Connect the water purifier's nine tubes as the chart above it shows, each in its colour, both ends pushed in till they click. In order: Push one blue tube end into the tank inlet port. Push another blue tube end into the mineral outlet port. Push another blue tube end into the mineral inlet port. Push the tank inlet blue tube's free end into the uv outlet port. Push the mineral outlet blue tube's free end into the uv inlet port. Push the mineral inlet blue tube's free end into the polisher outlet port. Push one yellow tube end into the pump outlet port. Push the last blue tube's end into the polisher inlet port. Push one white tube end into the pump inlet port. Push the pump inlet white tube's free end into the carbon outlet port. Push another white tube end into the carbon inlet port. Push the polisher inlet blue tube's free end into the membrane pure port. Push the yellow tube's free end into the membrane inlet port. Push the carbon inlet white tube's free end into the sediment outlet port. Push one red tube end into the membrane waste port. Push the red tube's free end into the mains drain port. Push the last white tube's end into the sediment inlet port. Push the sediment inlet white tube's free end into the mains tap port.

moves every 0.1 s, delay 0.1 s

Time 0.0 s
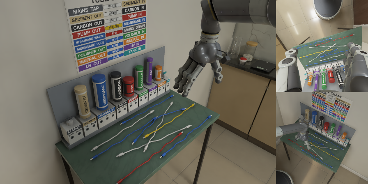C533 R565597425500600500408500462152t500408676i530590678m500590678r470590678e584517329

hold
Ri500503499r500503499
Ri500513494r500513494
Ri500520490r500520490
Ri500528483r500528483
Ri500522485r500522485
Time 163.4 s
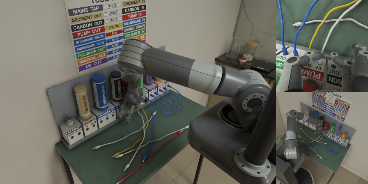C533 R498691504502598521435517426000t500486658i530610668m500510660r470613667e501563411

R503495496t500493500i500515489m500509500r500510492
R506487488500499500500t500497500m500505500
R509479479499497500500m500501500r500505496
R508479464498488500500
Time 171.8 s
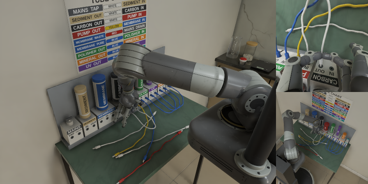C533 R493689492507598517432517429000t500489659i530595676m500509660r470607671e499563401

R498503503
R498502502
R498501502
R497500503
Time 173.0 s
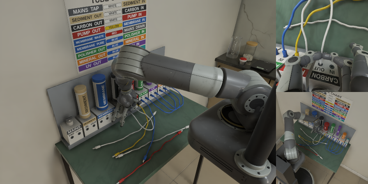C533 R490690495506598518432518429000t500489659i530595676m500509660r470607671e499565403

R493499506502496503500
R492498507502496503500
R492497509
R491498508
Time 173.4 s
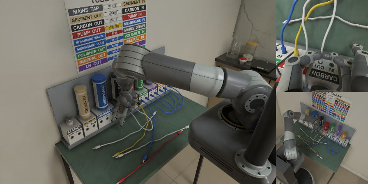C533 R489690496503598520435517426000t500489659i530595676m500509660r470607671e499564403

R492499507501500501500
hold
R496498503
R499499500
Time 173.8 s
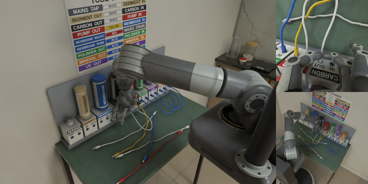C533 R488690496503598521435517426000t500489659i530595676m500509660r470607671e499564403

R500500499
R501500499
hold
R500499500
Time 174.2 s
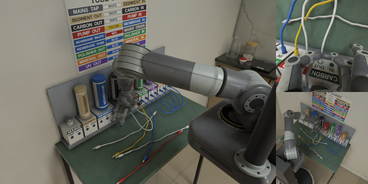C533 R489690496502598521435517426000t500489659i530595676m500509660r470607671e499563403

hold
hold
R500500500
Rr500501499
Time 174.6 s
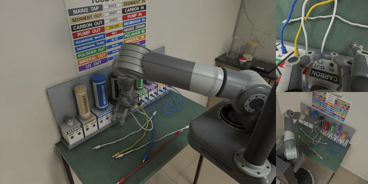C533 R489690496502598521435517426000t500489659i530595676m500509660r470607671e499563403

Rt500512491i500507496m500482488r500505496
Rt500501496i500517491m500496496r500509494
Rt500493499i500522487m500507500r500512491
Rt500492499i500520487m500508500r500512491
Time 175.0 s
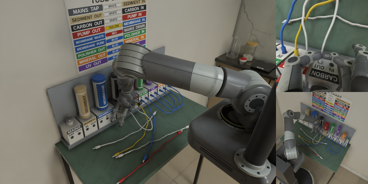C533 R489690496502598521435518426000t500488659i530606671m500509659r470613666e499563402

R501499500t500492500i500514489m500509501r500510492
Rt500496500i500508493m500504501
hold
Ri500505496
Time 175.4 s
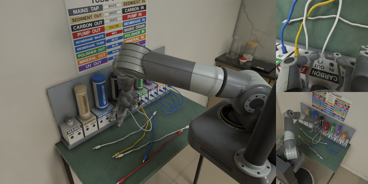C533 R489690496502598521435517426013t500481658i530621661m500518660r470624658e499563402

hold
R501500499i500504496
R502498498i500501499
R503495495
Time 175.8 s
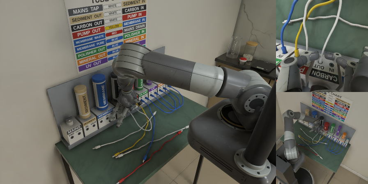C533 R489689495502598521435517426014t500480658i530625657m500517660r470623658e499563402

R505486487500499500500
R505478478499496500500
R493479465497486500500e506475477
R477487456494476500500e506478478
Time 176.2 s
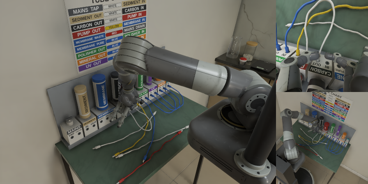C533 R489682485499598520443516419014t500480658i530625657m500517660r470623658e501554395

R465496454493471500500e505485484
R461502456492469499500e502494490
R460505457492469498500
R460506457492469497500
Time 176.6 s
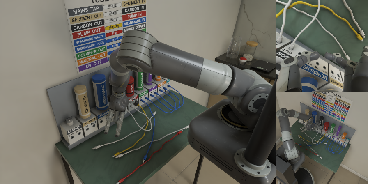C533 R473682465495600507486506401014t500480658i530625657m500517660r470623658e503550389

R460508456493469496500
R463509456494470496500
R469508465495475497500
R475506476496481498500
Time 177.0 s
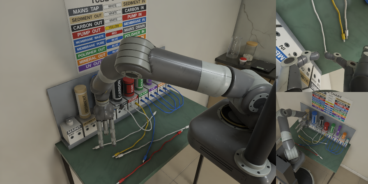C533 R458685448500600498526498404014t500480658i530625657m500517660r470623658e501553386

R483504485497488498500
R489502492498493499500
R495501496499496500500
hold
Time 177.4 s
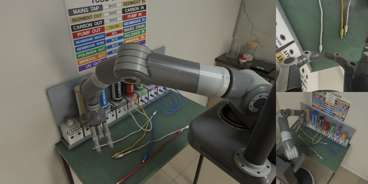C533 R451686442503600494542494410014t500480658i530625657m500517660r470623658e500558386

hold
hold
hold
R502509502
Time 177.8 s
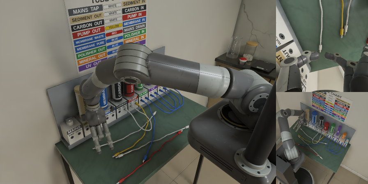C533 R451687442503600494543493410014t500480658i530625657m500517660r470623658e500558386

R505519503
R507526504
R507528504
R507529503500499500500
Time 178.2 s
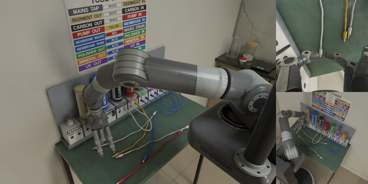C533 R454696443503600494543493410014t500480658i530625657m500517660r470623658e499562387

R505529502
R503523501
R501515501
R501508500
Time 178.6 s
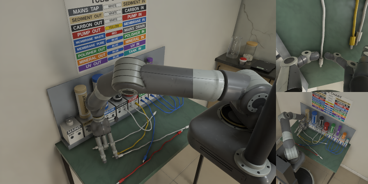C533 R455707444504600494544493410014t500480658i530625657m500517660r470623658e497570390

R500505500
R498502499t500502499i500498502m500496498r500501499
R497501498t500505498i500494505m500491496r500498502
R496501498t500509496i500493506m500485492r500495504
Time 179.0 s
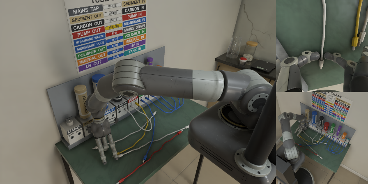C533 R455708444503600494544493410008t500482657i530623658m500514659r470622659e497572390

R496500498t500514493i500493506m500479487r500493506
Rt500514493i500492506m500481489r500492506
R499500499i500492506m500481489r500494505
R500500500t500514493i500492506m500480488r500495504
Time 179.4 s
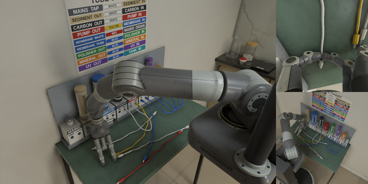C533 R454708443503600494544493410000t500486656i530615665m500509657r470614666e497573390

R500498500t500515492i500492505m500479487r500494504
R500495500r500496503
R500490500t500512493m500482489r500497502
R500480500t500509495i500492504m500486493r500499501
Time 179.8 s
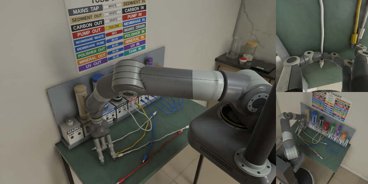C533 R453707443503600494544493410000t500487657i530606671m500509658r470606671e497572390

R500470500t500507496i500492504m500489495
R501470500t500509495m500487493r500500499
R500477500t500510494i500495502m500486492
R500488500t500511494i500496502m500484491r500503498
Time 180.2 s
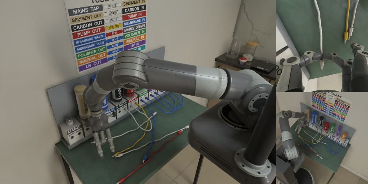C533 R454695443503600494544494410000t500487658i530598675m500509659r470603673e498564388

Rt500512493m500483490
Rm500482489
Rt500513492
R500497499m500481488
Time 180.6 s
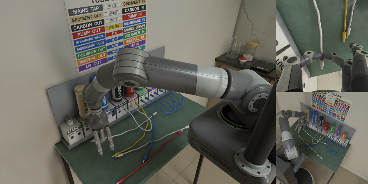C533 R453694443503600494544493410000t500487658i530595677m500509660r470604673e499562387

R497485493500498500500t500514491m500480487
R493472484500495501500
R484469471501492501500t500515491m500478486
R474473459503489501500t500515490m500478485
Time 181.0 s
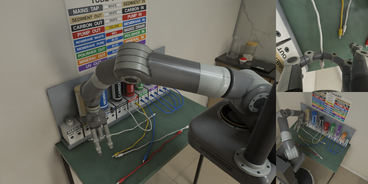C533 R451685438502600494548494413000t500488658i530595677m500509660r470604673e500557384

R468482450503487501500t500517489m500476483
R469488446503488501500m500475483
R477481447502492501500
R484468450501498502500
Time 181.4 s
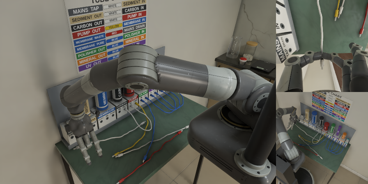C533 R438678416501600499563498422000t500488659i530595677m500509660r470604673e503554371

R490457455501503501500t500517488
R495453458500506500500
R497451460500507500500
R497451460500507499500
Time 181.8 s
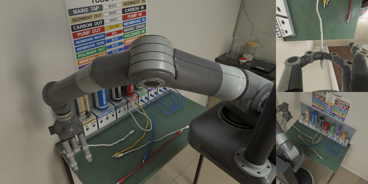C533 R434656394499600500558501418000t500488659i530595677m500509660r470604673e514541356

R497451460499507499500
R497451460499507499500
R496451460500508499500
R497450461500508499500
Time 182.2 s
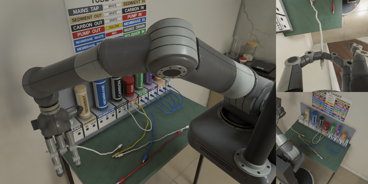C533 R432637378500600500549500413000t500488659i530595677m500509660r470604673e520534351

R498450466500511500500
R500452475500516500500
R504466500499523499500
R507482527499530499500
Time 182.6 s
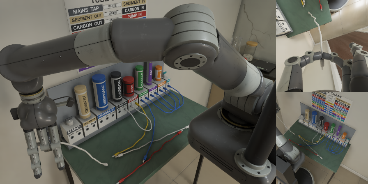C533 R432615365499600500530501405000t500488659i530595677m500509660r470605673e527527348

R509494545499532499500r500503498
R511499551500532500500e498497509
R512501552500533500500e496499509
R512501551500532499500
